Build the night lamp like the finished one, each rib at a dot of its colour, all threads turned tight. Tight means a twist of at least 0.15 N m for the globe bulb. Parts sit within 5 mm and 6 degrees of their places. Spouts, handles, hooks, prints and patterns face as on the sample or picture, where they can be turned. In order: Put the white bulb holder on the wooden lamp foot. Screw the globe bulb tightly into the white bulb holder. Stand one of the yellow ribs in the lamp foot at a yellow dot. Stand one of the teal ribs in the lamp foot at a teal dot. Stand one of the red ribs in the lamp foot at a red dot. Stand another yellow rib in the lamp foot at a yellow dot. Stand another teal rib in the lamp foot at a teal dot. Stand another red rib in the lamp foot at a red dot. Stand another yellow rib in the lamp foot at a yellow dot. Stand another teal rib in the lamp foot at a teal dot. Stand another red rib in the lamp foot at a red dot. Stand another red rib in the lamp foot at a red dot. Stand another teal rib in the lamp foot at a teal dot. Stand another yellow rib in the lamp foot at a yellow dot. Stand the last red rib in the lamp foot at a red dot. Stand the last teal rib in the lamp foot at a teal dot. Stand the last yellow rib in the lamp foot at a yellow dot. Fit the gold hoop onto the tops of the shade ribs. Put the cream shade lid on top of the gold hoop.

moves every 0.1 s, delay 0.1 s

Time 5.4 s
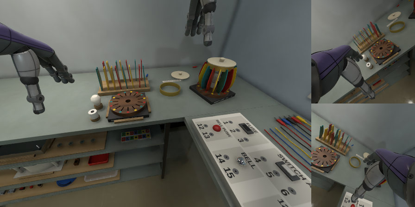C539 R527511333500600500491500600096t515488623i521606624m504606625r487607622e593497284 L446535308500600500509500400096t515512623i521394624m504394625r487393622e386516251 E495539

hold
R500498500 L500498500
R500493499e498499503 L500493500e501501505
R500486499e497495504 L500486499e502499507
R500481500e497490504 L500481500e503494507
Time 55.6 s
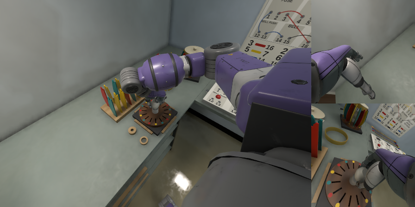C549 R502611347500600500588500548034t515521624i524571625m506570626r490543555e552547336 L387534262500600500565500424096t515512623i521394624m504394625r487393622e391528182 E459549

hold
hold
R500500500500501500500t502514497i499493499m500493498
Rt500503500i500498500m500498500
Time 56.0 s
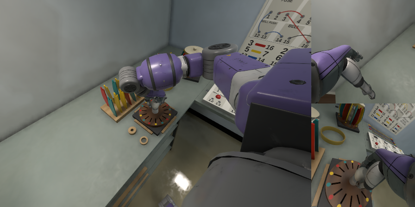C549 R502611347501600500589499545034t515521624i524571625m506570626r490543555e551548336 L387534262500600500565500424096t515512623i521394624m504394625r487393622e391528182 E459549

Rt500499500i500501500m500501500
R500500500500497500500t500499500i500501500m500501500
R500500500500488500500t500498500i500502500m500502500
R500500500500477500500t500498500i500502500m500502500e511491501
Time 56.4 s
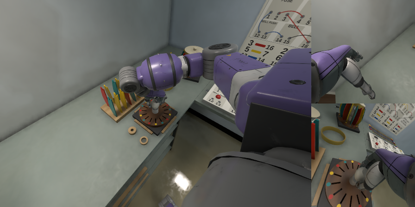C549 R502611347500600500588500548038t515519625i524573626m506572626r490543555e551548336 L387534262500600500565500424096t515512623i521394624m504394625r487393622e391528182 E459549

R500500500500462500500t500494500i500506500m500508500r500499502
R500500500500451500500t500493500i500508500m500509499r500498506
R500500500500447500500r500498508
R501500500500447500500r500498506e544484488
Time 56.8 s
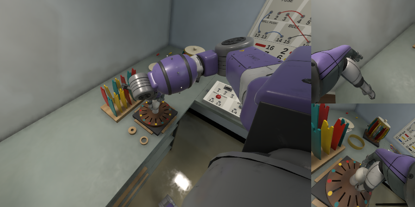C549 R502611347501600500544500590052t515513625i524580626m506581626r490541559e560544335 L387534262500600500565500424096t515512623i521394624m504394625r487393622e391528182 E459549

R501500500500446501500r500499504
R500499500499446501500r500500503
R501500499499445500500r500500502
R500500500500448501500m500499500
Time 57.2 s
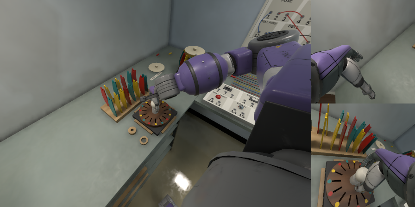C549 R502611347501600500465501594055t515511625i524582626m506582625r490540565e579537329 L387534262500600500565500424096t515512623i521394624m504394625r487393622e391528182 E459549

R501500501500455501500
R501500501500462501500
R500500501499466501500
R500500502499468500500
